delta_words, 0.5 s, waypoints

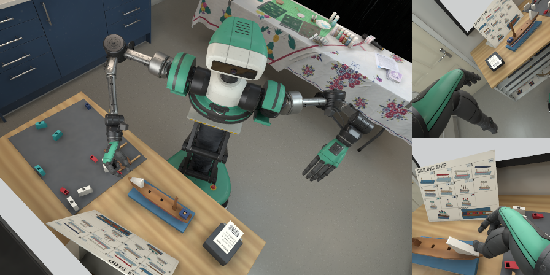R -171 1002 483, 60 67 -45, -61 1 -79, 11, tips 15 28 124, 16 63 125, 6 44 74, -10 40 66, -21 40 59. L 557 782 471, 0 100 0, 70 0 72, 96, tips 15 12 123, 21 -106 124, 4 -106 125, -13 -107 122, -28 -104 102. Base. Camera 1146, 14 81 57, 98 -17 0

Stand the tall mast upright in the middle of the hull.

R left 41 down 51 away 110 tipaway 7 cw 2 tipleft 10 close 4t499501501i499501500m500500500r500501500l500500500 L down 1 tipleft 1 B501500500
